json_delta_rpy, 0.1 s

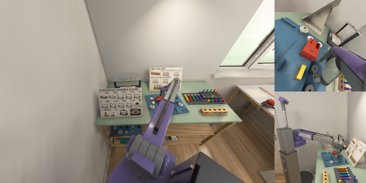R 291 -677 872, 1 0 -100, 76 65 1, 22, tips 15 19 122, 15 76 123, 6 36 87, -9 31 78, -19 32 70. Base. Head -49 44. Camera 9 106 1668, 48 -54 -69, -75 -66 0

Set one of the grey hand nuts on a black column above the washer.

{"arm": {"position": {"x": -0.9, "y": -0.1, "z": -7.2}}}
